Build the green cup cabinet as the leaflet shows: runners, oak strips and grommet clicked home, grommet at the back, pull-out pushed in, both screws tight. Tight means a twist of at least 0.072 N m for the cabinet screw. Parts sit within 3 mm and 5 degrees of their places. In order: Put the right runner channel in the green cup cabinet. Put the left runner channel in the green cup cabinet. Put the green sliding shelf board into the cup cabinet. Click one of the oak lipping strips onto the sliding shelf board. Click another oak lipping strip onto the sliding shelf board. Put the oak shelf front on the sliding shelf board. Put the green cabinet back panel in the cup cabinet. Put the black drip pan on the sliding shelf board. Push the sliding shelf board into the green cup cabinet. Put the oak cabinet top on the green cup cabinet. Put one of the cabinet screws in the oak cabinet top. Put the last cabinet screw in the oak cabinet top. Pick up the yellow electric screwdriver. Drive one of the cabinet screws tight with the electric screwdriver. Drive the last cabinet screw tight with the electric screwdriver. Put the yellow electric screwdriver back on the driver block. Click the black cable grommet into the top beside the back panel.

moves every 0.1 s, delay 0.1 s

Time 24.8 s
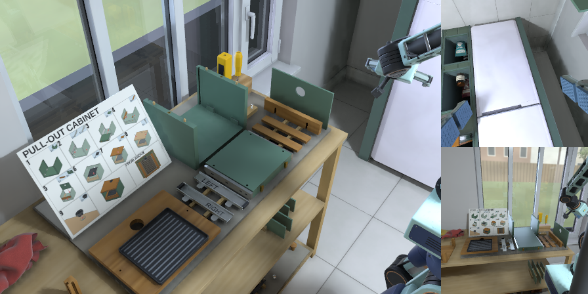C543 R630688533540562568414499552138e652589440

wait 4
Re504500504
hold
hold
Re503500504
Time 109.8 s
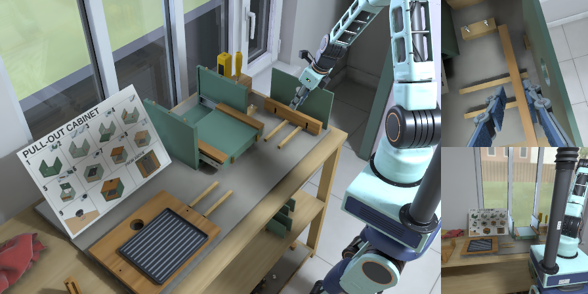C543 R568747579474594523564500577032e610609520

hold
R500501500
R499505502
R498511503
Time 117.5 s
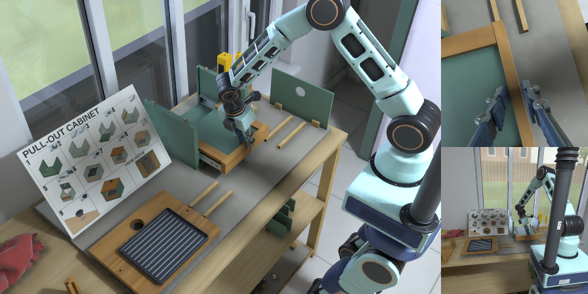C543 R518750531522594526577500436029e560619500

R502490500500499499521
R508483504500494495500
R515477510500489491500
R523473518499484486500
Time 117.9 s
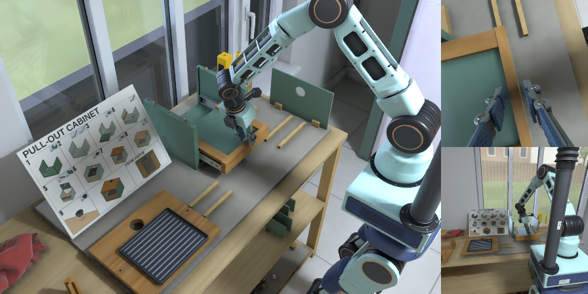C543 R519746531524593527580497439035e562617500

R530474524499481481500e507495500
R531478528500480479500
R530482528501479477500
R527491528502482475500
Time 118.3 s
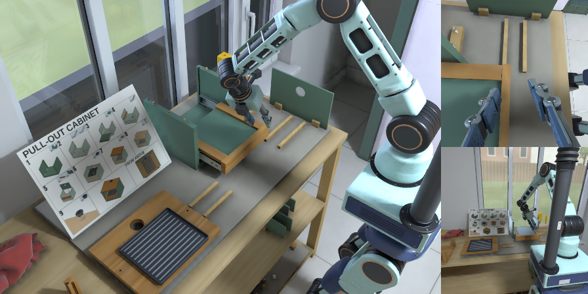C543 R531734541538586534589475462050e566614500

R524500527504484473500
R521505527505485473500
R520507527506486472500
R520508527506486472500
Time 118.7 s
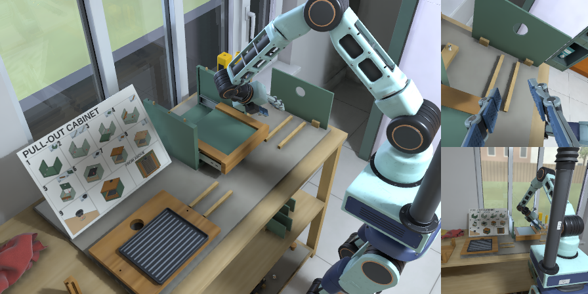C543 R542733552557565550580443482050e559622502

R519509527506486473500
R519508527506486474500
R520508527505486473500
R520506527503488473500
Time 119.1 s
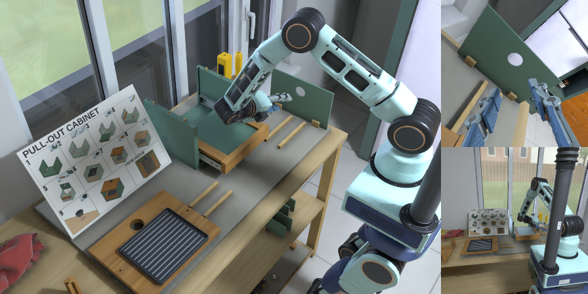C543 R550736564566534566553416490050e547637503

R521504528501490474500
R521501528498494476500
R521499526495497478500
R516498520495499484500
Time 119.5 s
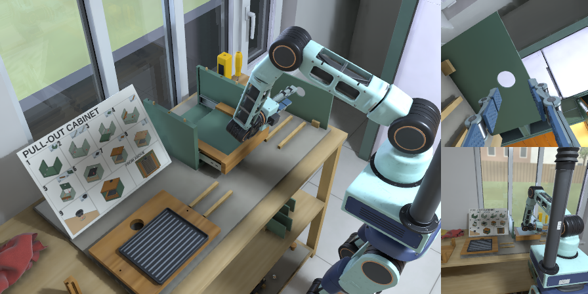C543 R559737576565508576518402494050e542651506

R510499512497499490500
R505500505499500495500
R502500502
R500500500500500500500
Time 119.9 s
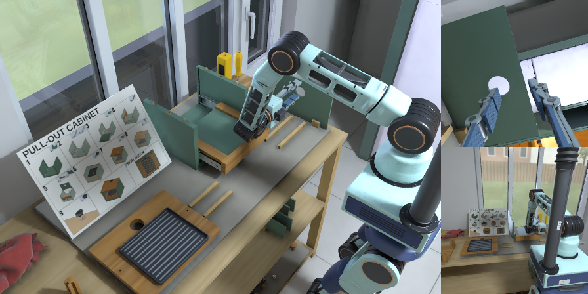C543 R563737582565500576501400499050e542655508

hold
hold
R500500500
R502500503
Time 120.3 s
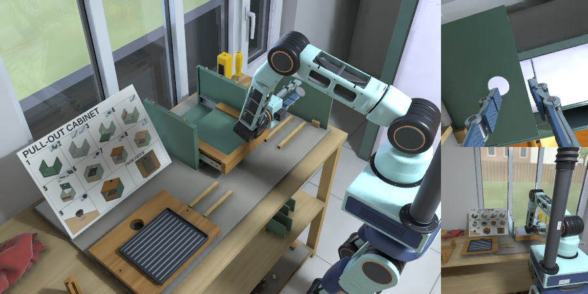C543 R563737582565500576500400499050e542655508

R505499508
R509498513
R512498517501499500500
R512498518
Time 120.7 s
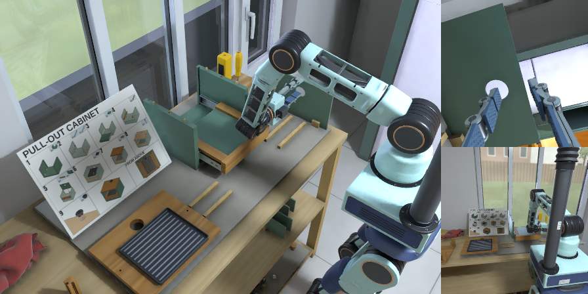C543 R566736586565500576501400499050e543655510

R512499516
R509500511
R505500506
hold
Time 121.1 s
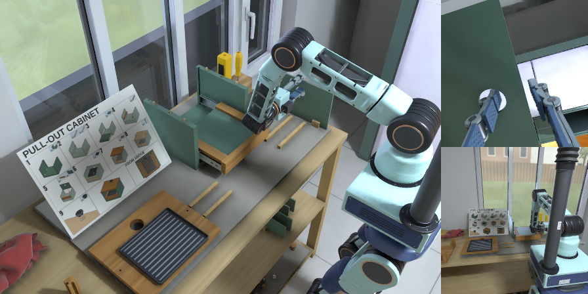C543 R571736592564499577500400498050e545655513

hold
R500500500
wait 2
R500500500500500500460
R500500500500500500460
R500500500500500500460
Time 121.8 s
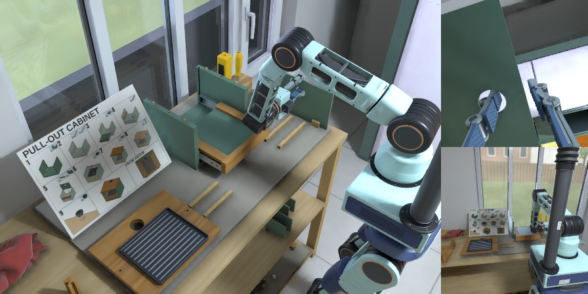C543 R571736593564499577500400498045e546655513

R500500500500500500461
hold
hold
hold
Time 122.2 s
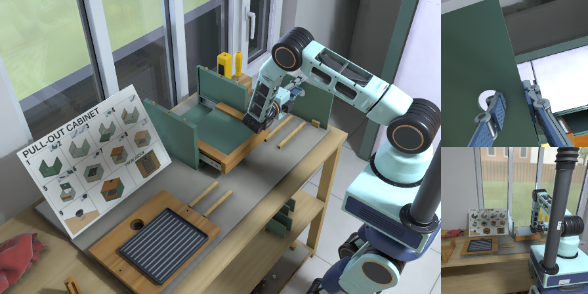C543 R571736593564499577500400498030e546655513

hold
R500496500
R500490500
R499479500
R498471499500498500500
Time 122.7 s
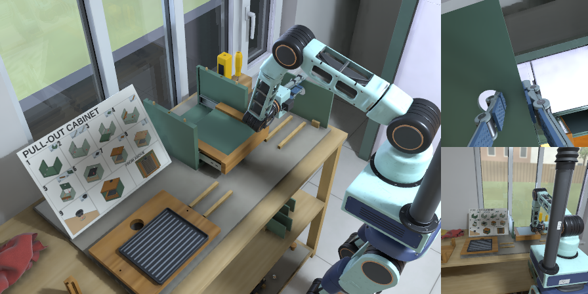C543 R571733593564499577500400499029e546653513

R495461497500495500500
R492452494500492500500
R487447492500488500500
R483445490500486501500
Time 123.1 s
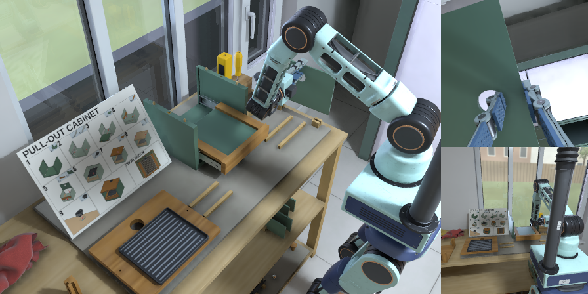C543 R568715591556500583501400500029e550637507

R476448486500486501500
R469454482501486500500
R461461479502485500500
R457465476502485501500
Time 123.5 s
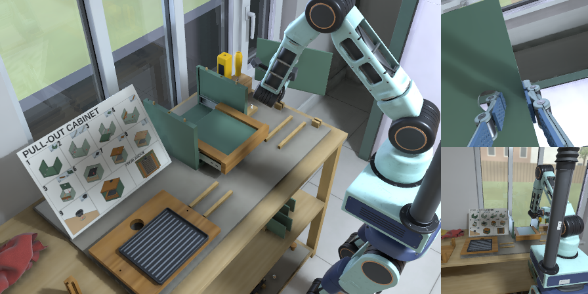C543 R557694584536501593502400500029e560616494

R454467475502484501500
R452469477502484501500
R450476484501483501500
R446484491501480500500
